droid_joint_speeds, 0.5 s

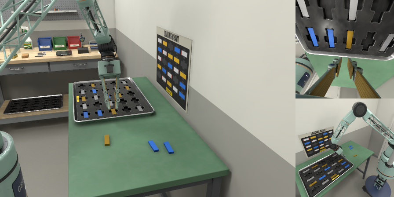R joints -50 49 99 -22 61 -21, 543 436 83, -3 -53 -84, 100 -7 0, 26. Torso joints 227. Base. Camera 380 -812 651, 26 88 -39, 96 -28 0

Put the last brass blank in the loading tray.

[0.13, -0.15, 0.48, -0.16, -0.29, 0.14, 0.85, 0.000, 0.000, 0.000, 0.000]
